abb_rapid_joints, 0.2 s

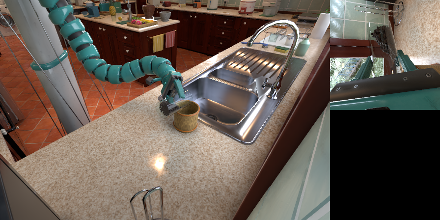R joints -1 8 15 22 -48 -28 -42, 626 -581 1042, 16 -97 -19, -35 12 -93, 65. Torso joints 769. Camera 562 -1084 1397, 3 79 -61, 100 -5 -1
MoveAbsJ [-1.4,8.1,14.9,21.6,-47.5,-28.3,-41.9], vmax, fine, tool0;
g_MoveTo 64.8;
Set_torso [768.6];

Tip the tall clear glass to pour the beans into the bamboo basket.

MoveAbsJ [-3.0,8.1,15.5,21.2,-48.9,-28.2,-42.0], vmax, fine, tool0;
g_MoveTo 53.6;
